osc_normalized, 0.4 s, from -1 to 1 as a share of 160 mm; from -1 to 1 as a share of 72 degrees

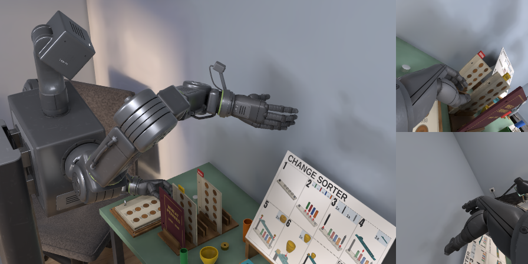R 508 -284 1395, 96 9 -27, 11 -99 5, 81, tips 13 -10 103, 18 89 104, 3 90 105, -11 90 102, -24 88 86. L 403 154 838, 12 -99 -7, -99 -12 1, 15, tips 12 -26 104, 20 -53 105, 5 -53 106, -9 -34 55, -18 -33 50. Base. Camera -261 -1368 2208, 38 74 -56, 89 -46 -2

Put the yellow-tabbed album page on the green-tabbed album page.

[0.000, 0.000, 0.000, 0.000, 0.000, 0.000, -1.00, 0.000, 0.000, 0.000, 0.000, 0.000, 0.000, 0.000, 0.000, 0.000, 0.000, 0.000, 0.000, 0.000, 0.000, 0.000, 0.014, -0.096, -0.005, -0.006, -0.001, 0.000, 0.62, 0.000, 0.000, 0.000, 0.000, 0.000, 0.000, 0.000, 0.000, 0.000, 0.000, 0.000, 0.000, 0.000, 0.000, 0.000, 0.000, 0.000, 0.000]
